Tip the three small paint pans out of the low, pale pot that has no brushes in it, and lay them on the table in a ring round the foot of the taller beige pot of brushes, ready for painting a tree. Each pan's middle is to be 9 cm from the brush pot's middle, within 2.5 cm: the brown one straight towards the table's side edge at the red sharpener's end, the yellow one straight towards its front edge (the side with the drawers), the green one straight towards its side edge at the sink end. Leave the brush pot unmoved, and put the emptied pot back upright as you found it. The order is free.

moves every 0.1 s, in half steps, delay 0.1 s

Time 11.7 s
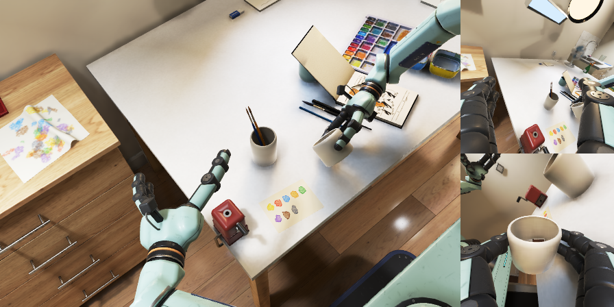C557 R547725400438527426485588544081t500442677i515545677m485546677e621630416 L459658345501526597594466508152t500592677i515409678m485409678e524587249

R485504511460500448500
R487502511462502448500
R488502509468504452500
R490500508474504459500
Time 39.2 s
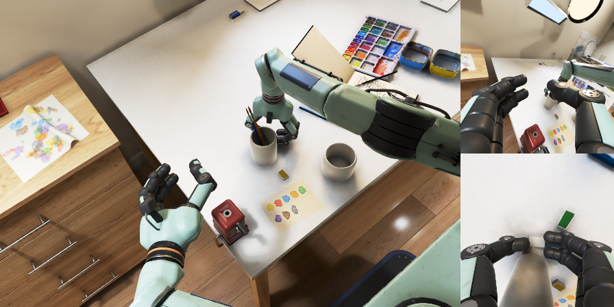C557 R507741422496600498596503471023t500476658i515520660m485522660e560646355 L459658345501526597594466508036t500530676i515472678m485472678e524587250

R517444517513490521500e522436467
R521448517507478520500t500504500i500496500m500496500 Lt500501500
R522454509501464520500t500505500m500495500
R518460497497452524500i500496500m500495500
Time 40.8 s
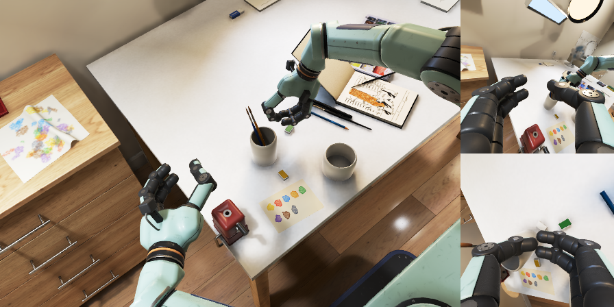C557 R512721422462592490590539519000t500488659i515509660m485509660e579616361 L459658345501526597594466508036t500530676i515472678m485472678e524587249

R490532500493536482500t500483500i500518500m500518500
R488540503491546478500
R486544501491550474500m500506500
R484544501493542474500t500499500
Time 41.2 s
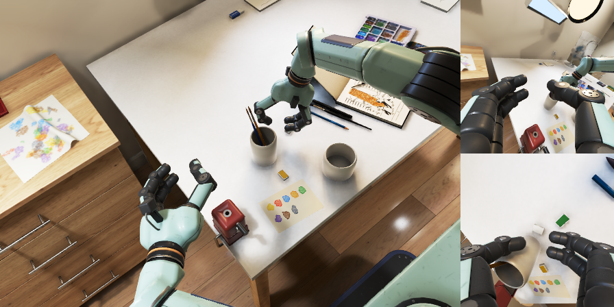C557 R511728422472596494596528493039t500468659i515530660m485529661e571625356 L459658345501526597594466508036t500530676i515472678m485472678e524587249

R484540499497530476500
R488536499501518476500
R490532498503508478500
R492528498503502484500
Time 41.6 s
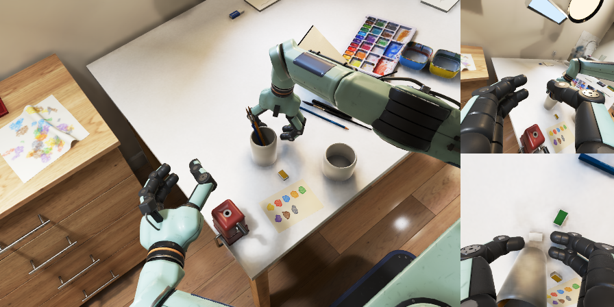C557 R508737422489599496595509469042t500467659i515531660m485531661e562641354 L459658345501526597594466508036t500530676i515472678m485472678e524587249

R494526500500500490500
R498522500500500494500
R498518500
R500512500
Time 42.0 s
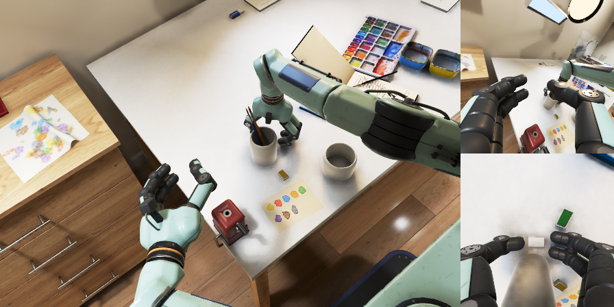C557 R507742422499600497595500468042t500467659i515531660m485531661e560649356 L459658345501526597594466508036t500530676i515472678m485472678e524587249

R500506500
R500504500
Ri500501500
hold
Ri500501501
Rt500503500i500500501m500498500
R500502500t500506500i500496501m500495500
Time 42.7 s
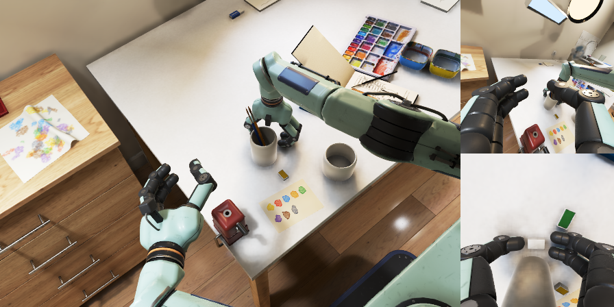C557 R507744422499600498595500468042t500467659i515531659m485531660e559650356 L459658345501526597594466508036t500530676i515472678m485472678e524587250

R500500500
Rt500504500i500495501m500495500
Rt500503500i500495500m500495500
Ri500495500m500495500
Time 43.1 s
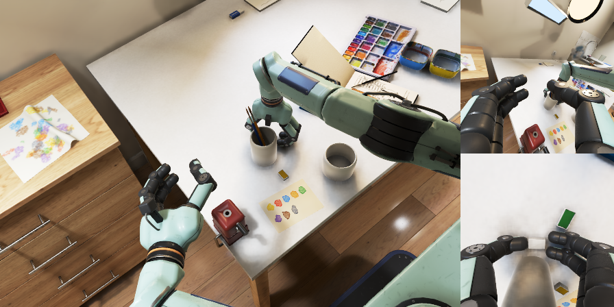C557 R507744422499600497595500468031t500473659i515527660m485526660e559649356 L459658345501526597594466508036t500530676i515472678m485472678e524587250

Rt500502500i500495500m500495500
Rt500498500i500495501m500499500
Ri500495501m500501500
Ri500495500
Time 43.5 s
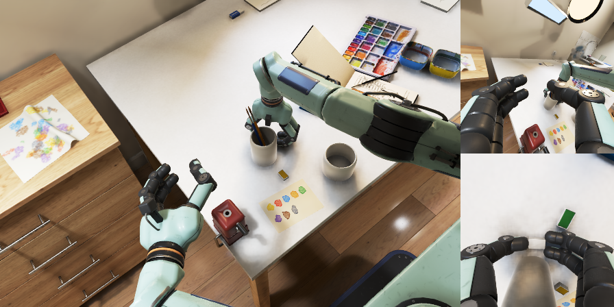C557 R507744422499600497595500468027t500473659i515521660m485523660e560649356 L459658345501526597594466508036t500530676i515472678m485472678e524587249

Rt500502499i500500499m500499499
Rt500505498i500500499m500496499
Rt500504498m500497499
Rt500502500i500499500
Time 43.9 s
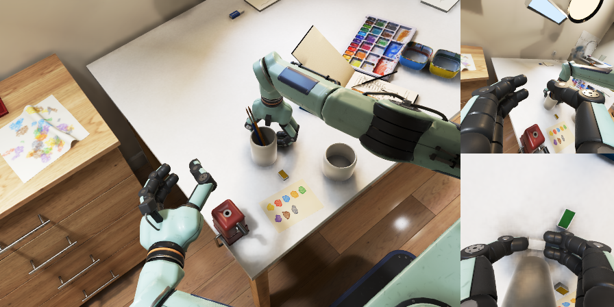C557 R507744422499600497595500468024t500474658i515519660m485522660e559649356 L459658345501526597594466508036t500530676i515472678m485472678e524587249

hold
hold
R500498500t500502499m500497499
R500496500
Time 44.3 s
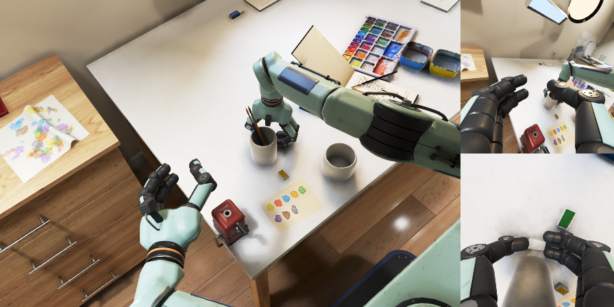C557 R507744422499600497595500468024t500474659i515519660m485522660e559649356 L459658345501526597594466508036t500530676i515472678m485472678e524587249

R500492500
R502486500
R502476500506500504500
R502464500510500510500
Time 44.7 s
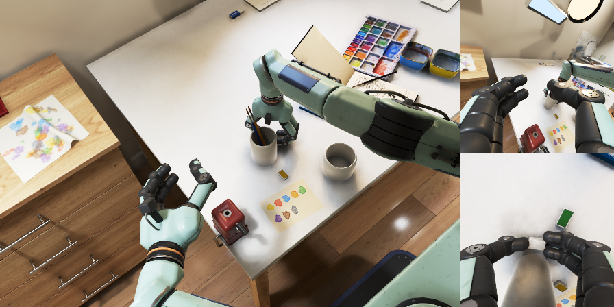C557 R507742422498600498595501468023t500475658i515519660m485522660e560648356 L459658345501526597594466508036t500530676i515472678m485472678e524587249

R502446498513500515500e510448452
R506430502513500517500e516440451
R506418504509498514500i500499500e522440465
R506412506506494510500
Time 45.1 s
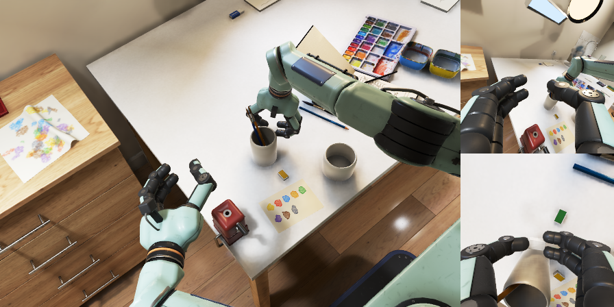C557 R507729422487599507594514469023t500475658i515519660m485522660e562638347 L459658345501525597594466508036t500530676i515472678m485472678e524587249

R508422502502484508500t500502500
R510438496497472512500m500496500
R512458491495460518500t500503499i500499500m500496499
R515472487493450522500m500495499
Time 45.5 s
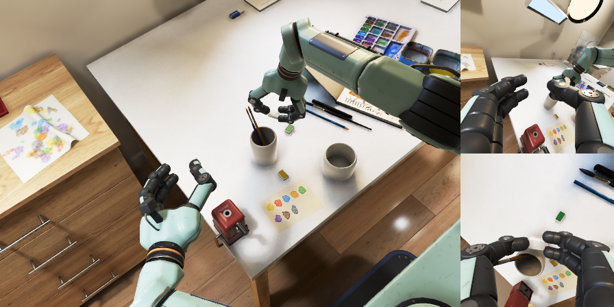C557 R509713422477597504596523484023t500475659i515518660m485522661e569624346 L459658345501525597594466508036t500530676i515472678m485472678e524587250

R513480483495444526500t500504498i500498499m500495498
R513482483497444528500t500504499
R513482481499444532500
R513484481500444534500
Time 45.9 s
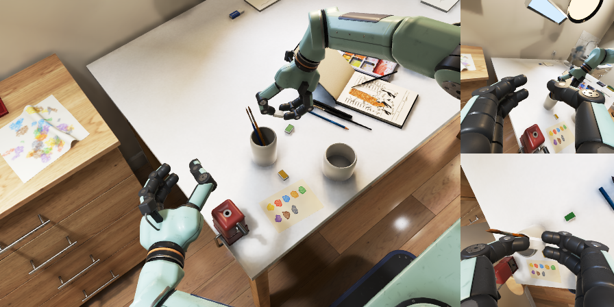C557 R511709418460591489588542522021t500476659i515516659m485522661e582611356 L459658345501525597594466508036t500530676i515472678m485472678e524587250

R515484481502446536500e563472565
R515484481504450538500e559480563
R513484481508452540500 L508506504500500496500
R513486483510454543500 L517512513500502492500
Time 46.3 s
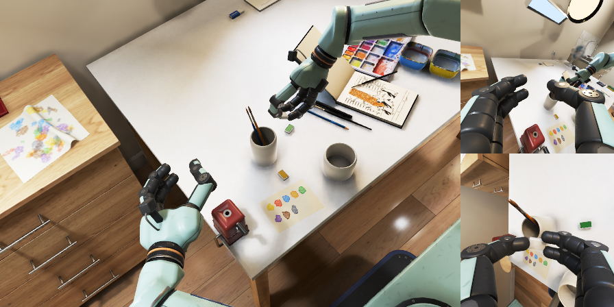C557 R513705413444578473559561553021t500476659i515516659m485522661e596604370 L459658345501525597594466508036t500530676i515472678m485472678e524587250

R513486483512456545500 L533522524503504484500
R513486483512458547500 L546532534503504476500
R511486480514462547500 L560544543503506470500
R513488483516466549500 L568550549503508468500
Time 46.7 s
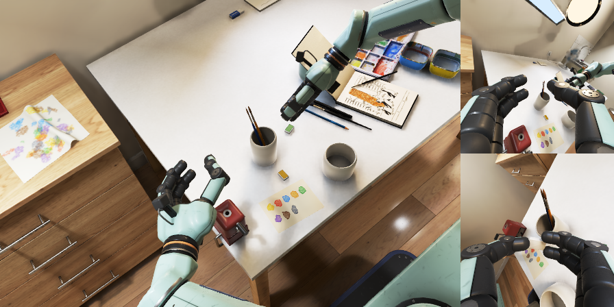C557 R516702409432561459516567572021t500476659i515516659m485522661e608604383 L467664351507523597588453505036t500530676i515472678m485472678e521588251

R511488482518468551500 L572552551506508464500
R511488482518472551500 L574550551506508464500
R511488480520474551500e526528547 L574552551504508464500
R511488480522478553500e524532547 L572552551504508464500
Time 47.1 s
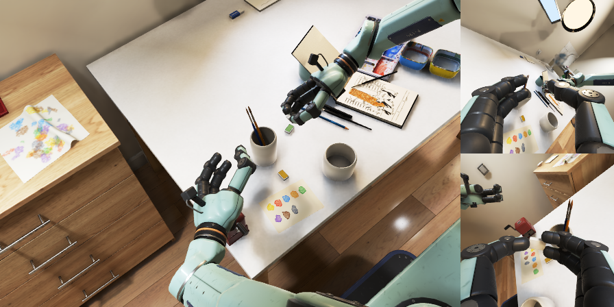C557 R518698404423540450476555580021t500476659i515516659m485522661e616607395 L483675362518516597573432498036t500530676i515472678m485472678e512592258

R511490480521480555500e524536549 L574552551506508464500
R511490480521484555500 L574552551506508464500
R511488482522486553500 L572550551504508466500
R509490482520488549500 L568544553503508470500
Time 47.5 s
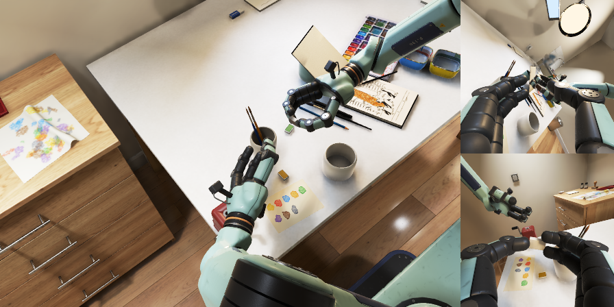C557 R520695400419517444449525582021t500476659i515516659m485522661e622614404 L499686373527507596551415491036t500530676i515472678m485472678e499601269

R507492486516492541500 L562534553503506478500
R504494492511496529500 L550524548503502486500
R504496494505496516500 L538512538500502492500
L523504525
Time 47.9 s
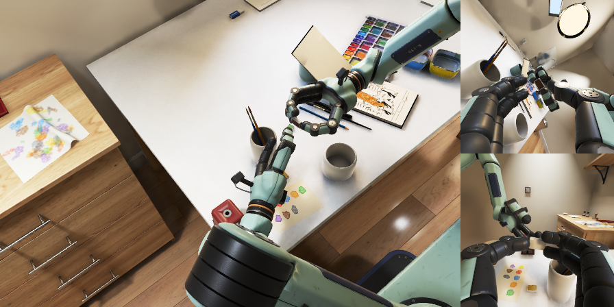C557 R521693397419501441441501581021t500476659i515516659m485522661e625621412 L512693384531500595538408488036t500530676i515472678m485472678e490610282

R500500500500498502500 L511500515
hold
hold
hold
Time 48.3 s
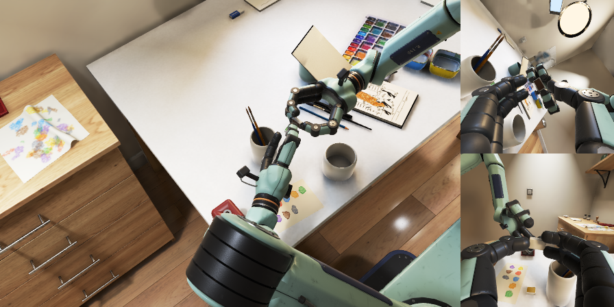C557 R521693397420500440440500580021t500476659i515516659m485522661e625623413 L514693387532500595537408488036t500530676i515472678m485472678e490612285

L504500504498500498500
L508500510494500496500
L513500519492500494500
L515500523490500494500
L515500523492500494500
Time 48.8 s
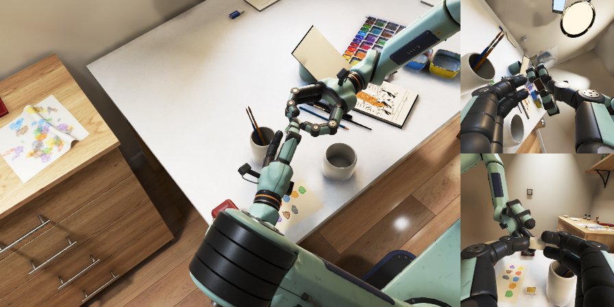C557 R521693397420500440440500580021t500476659i515516659m485522661e625623413 L516693389532502595534407491036t500530676i515472678m485472678e491610286

L515500521494498496500
L511500515
L508500508498500500500
L502500502
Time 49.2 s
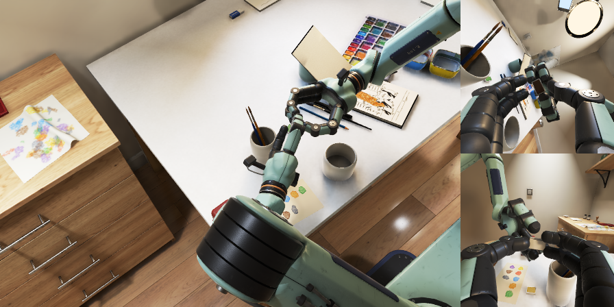C557 R521693397420500440440500580021t500476659i515516659m485522661e625623413 L519693393531506595531405495036t500530676i515472678m485472678e494609289

hold
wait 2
Lt500497500i500503500m500503500
Lt500495500i500504500m500504500
Li500504500m500504500
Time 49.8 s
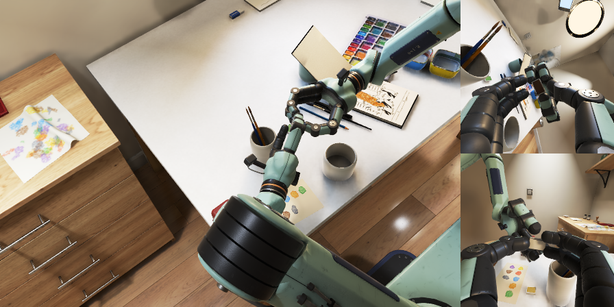C557 R521693397420500440440500580021t500476659i515516659m485522661e625623413 L519693394532506595531405496035t500530676i515472678m485472678e494609290

Lt500495500i500504500m500504500
Lt500495500i500504500m500504500
Lt500495500i500504500m500504500
Lt500495500i500504500m500504500
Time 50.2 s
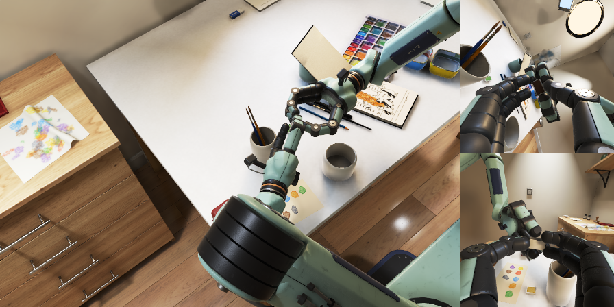C557 R521693397420500440440500580021t500476659i515516659m485522661e625623413 L519693394532506595531405496022t500523677i515478678m485478678e494609290

Lt500501500i500504500m500504500
Li500504500m500504500
Li500504501m500504501
Li500504500m500504500
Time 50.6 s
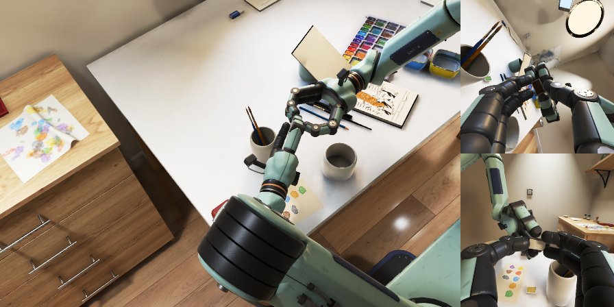C557 R521693397420500440440500580021t500476659i515516659m485522661e625623413 L519693394532506595531405496018t500522677i515482678m485482678e494609289

Li500505500m500505500
Li500506500m500506500
hold
Li500505500m500500499
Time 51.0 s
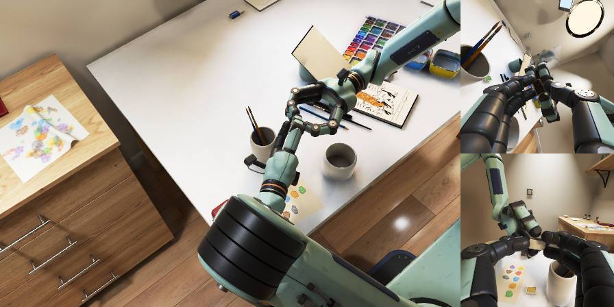C557 R521693397420500440440500580021t500476659i515516659m485522661e625623413 L519693394532506595531405496013t500523677i515488678m485487679e494609290

Lt500498500i500501500m500502499
Lt500495498i500502498m500504498
Lt500496499i500501499m500505499
hold
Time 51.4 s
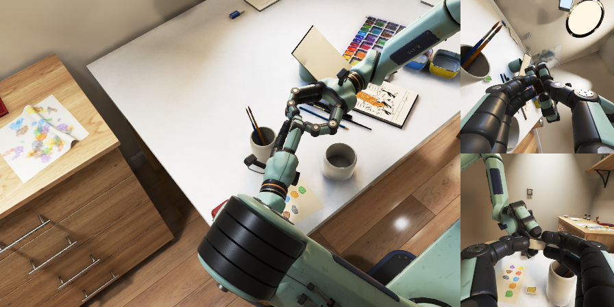C557 R521693397420500440440500580021t500476659i515516659m485522661e625623413 L519693394532506595531405496010t500522676i515491677m485487678e494609290

hold
R502500498t500501499m500497498
Rt500499500m500499500
Ri500501500m500501500
Rt500499500
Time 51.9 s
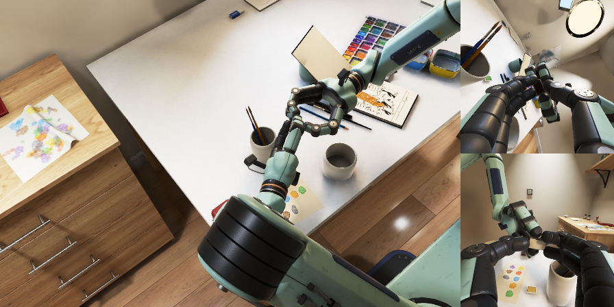C557 R521693397420500440440500580021t500475659i515516659m485522660e625623413 L519693394532506595531405496010t500522677i515491677m485487679e494609289

R504500502t500499500i500502500m500501500
R510500508t500498500i500502500m500501500
R523498515t500495500i500506500m500505500 L498496498
R537498522502502498500t500493500i500512501m500508499 L496488496
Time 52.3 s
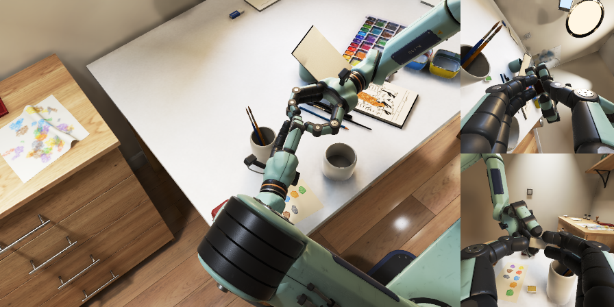C557 R522693397420500440440500580024t500474659i515517659m485524661e626623413 L519693394532506595531405496010t500522677i515491677m485487679e494609289

R555494525506502494500t500493500i500512501 L496470494
R571490525511502488500t500497500i500509501 L498452492
R583488524513502485500 L500436490500502506500
R589486522515504483500 L498432492499504512500
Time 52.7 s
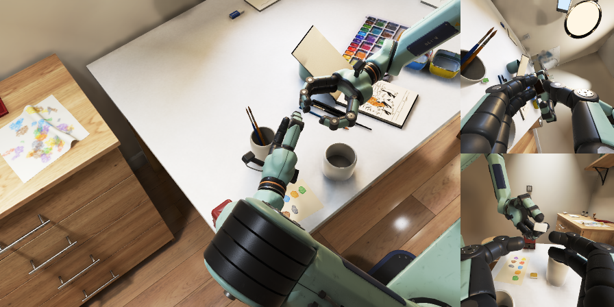C557 R531692402419504441441500581040t500467659i515528660m485531660e634617411 L518689393531506595531405496010t500522677i515491677m485487679e497604285

R593484522515504483500e554442454 L488450495497506524500
R591484522515502481500 L478474497496512536500
R581486520515502483500 L466500498496516548500
R569490517513502485500 L458520500493520556500
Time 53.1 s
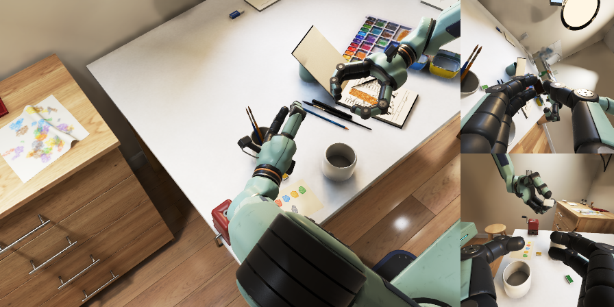C557 R553689408419523446444498583042t500467659i515531660m485531660e647605402 L516677391535513593547412495010t500522677i515492677m485487679e506596277

R549492512509500488500 L456530500495524560500
R530494507504500492500 L456532500495526560500
R514498505502500496500 L454532502495530558500
L456530502497534556500
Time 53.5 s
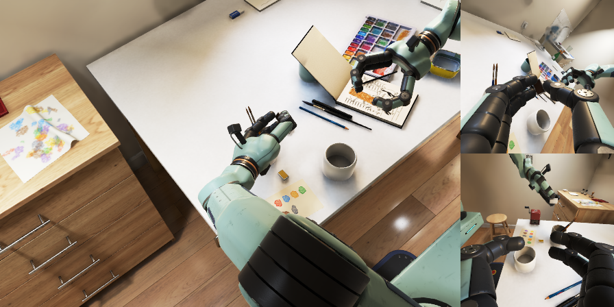C557 R565688411420533450446497584042t500467659i515531660m485531660e654599396 L507683391540533585578439487010t500522677i515492677m485487679e507596277

L456532502497536554500m500505498
R498500498 L456532502498540550500t500496499i500501500
L456530502500544548500
L454532502500546546500
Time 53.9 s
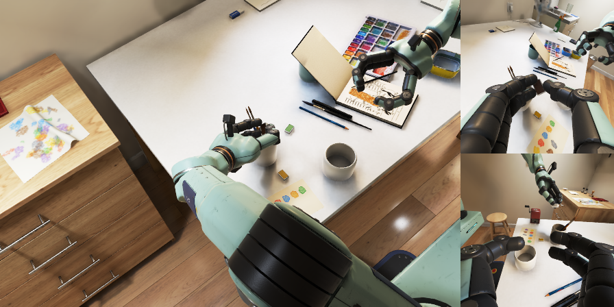C557 R565688411420534450446497584042t500467659i515531660m485531660e654599396 L498689391544549575589470467010t500522677i515492677m485487679e503599282

L456534502500548544500
L456534502502550540500
L456532502502554536500
L456532502502556534500
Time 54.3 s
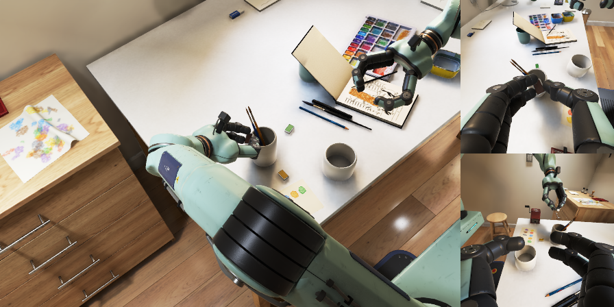C557 R565688411420534450446497584042t500467659i515531660m485531660e654599395 L487698391550566556574502433009t500522677i515492677m485487679e498605291

L456534502505556530500
L458534502505558526500
L460540502505556522500
L466548504503550518500
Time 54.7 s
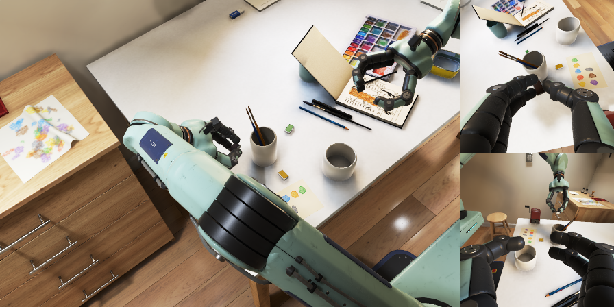C557 R565688411420534450446497584042t500467659i515531660m485531660e654599395 L478705390553577536537518409009t500522677i515492677m485487679e492617301

L478560505503538512500
L490572506502526508500
R500500500 L504582508502514506500
L516582511t500497499
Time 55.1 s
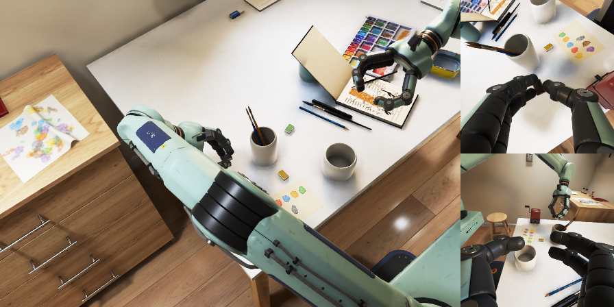C557 R565688411421534450446497584042t500467659i515531660m485531660e654599395 L472718391554581522506522403009t500522677i515492677m485487679e487630311

L524570509
L524556509
L522542507
L516530505
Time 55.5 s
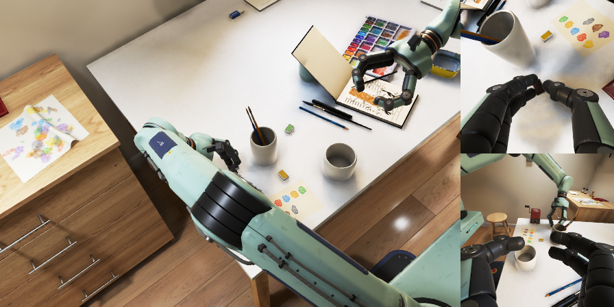C557 R565688411421534450445497584042t500467659i515531660m485531660e654599396 L476732393554582521504523403009t500522677i515492677m485487679e485636314

L508518502t500498499i500499500
L502510502
Lm500504499
hold
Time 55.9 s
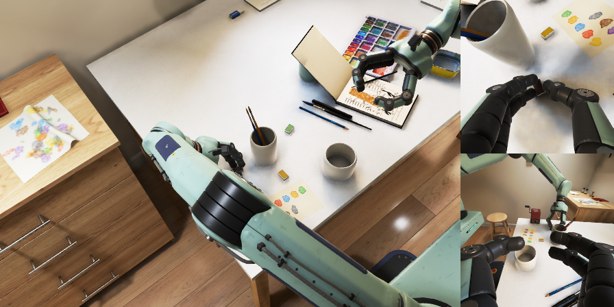C557 R565688411421534450445497584042t500467659i515531660m485531660e654599396 L479738394553582521504523403010t500522676i515492677m485488678e485637315

hold
R500500500t500504500i500497500m500497500 L500506498t500499500m500502500
Rt500503499i500499500m500499500 Lt500499500m500501500
Rt500504499i500498500m500498500 Lt500501500m500499500
Rt500501500i500498500m500498500 Li500499500
R494504502504498494500i500499500m500499500 L500502500t500502500i500498500m500499500
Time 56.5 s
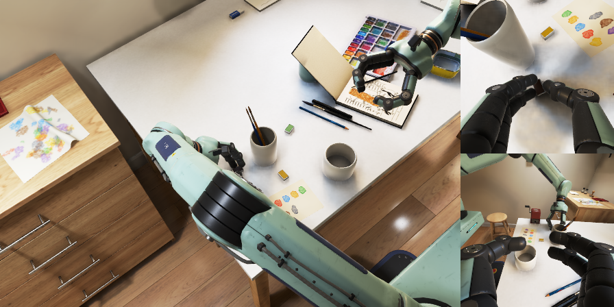C557 R565688411421534450445497584037t500470658i515530660m485530660e654599396 L479738394553582522504523403010t500522676i515492677m485487679e485637315

R486510505511498488500t500502499i500498499m500498499 L498494500t500503500i500497500m500498500
R476516509519498479500t500499500i500500501m500500501 L492476498t500507500i500494500m500494499
R467524511527496469500t500501500i500499500m500498500 L488458493t500510500i500487500m500488499
R459530512534496460500t500500501m500499501 L484438493i500484501m500488500
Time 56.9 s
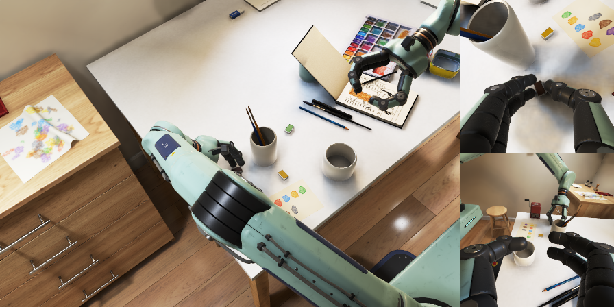C557 R563690412425544451444495583034t500471658i515528660m485528660e652598394 L478736394553582521504523403016t500525676i515489677m485484678e485636315

R453534516538496456500m500499500 L482426491t500504501
R451536518540494454500e441488471 L488418491t500500501
R449538516538494456500e439498481 L496416492t500498500
R447546518540496462500e429504483 L517420489t500497500
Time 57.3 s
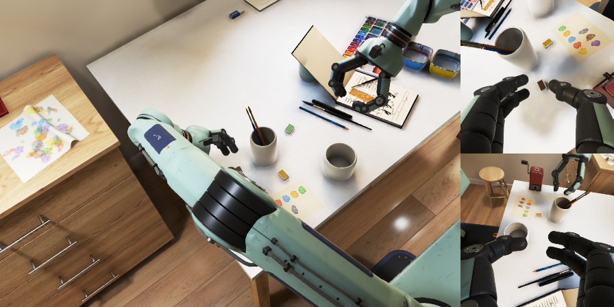C557 R554698415446576464438493578034t500471659i515528660m485527660e641594388 L475721392553582522504523403037t500533677i515474678m485473678e487630311

R443554519539494470500e413508478 L537430484t500497500
R441562517539492478500 L561444479
R439570517539492484500 L579456478
R439574519539492490500 L591462474
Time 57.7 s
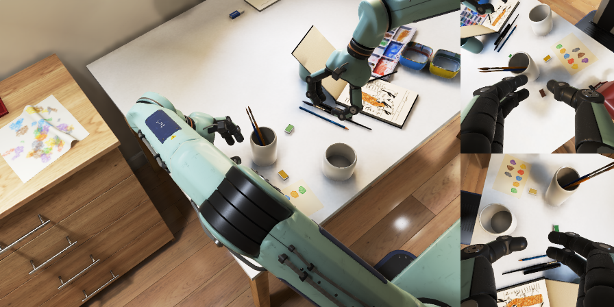C557 R542710420466593485432487572034t500471659i515527660m485527660e624597384 L482706389553582522504523403034t500529677i515473678m485473678e493618305

R439576519536492494500 L593464474
R445570517534492494500 L593464474
R453562516530492495500 L591466474
R465546510524494497500 L576472467
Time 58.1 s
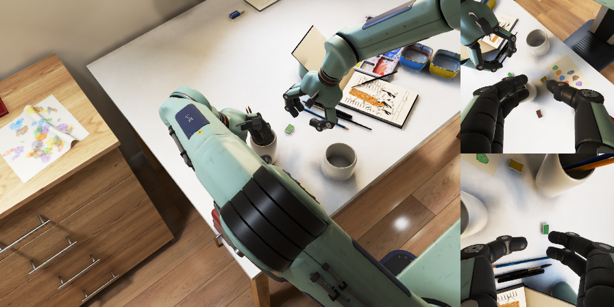C557 R529726425473596508426474562034t500471659i515527660m485527660e604603379 L502698383553582522504523403034t500529677i515473678m485473678e502604296

R478532507516496499500 L554480464
R490516506 L518494455
R498506502 L484508447
L460522450
